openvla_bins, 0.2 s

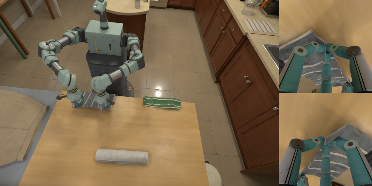R -425 82 1033, -8 66 75, 6 -74 67, 0, tips 0 -10 144, 5 4 143, -6 5 143. L -249 100 1036, -8 66 75, -7 74 -67, 1, tips 0 9 144, 7 -3 143, -9 -1 144. Base. Camera 1848, 7 -57 -82

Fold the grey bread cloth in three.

127 141 125 125 130 128 26 128 128 128 128 128 128 128 128 128 126 141 124 123 127 129 31 128 128 128 128 128 128 128 128 128 128 128 128
